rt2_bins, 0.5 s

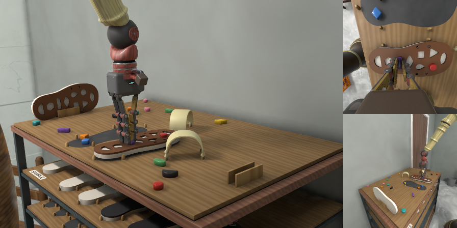R 578 63 57, 0 0 -100, 99 -12 0, 12. Base. Camera -96 -752 369, 70 67 -24, 69 -72 -3

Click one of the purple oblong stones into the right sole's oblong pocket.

0 128 128 123 128 129 128 202 128 128 128
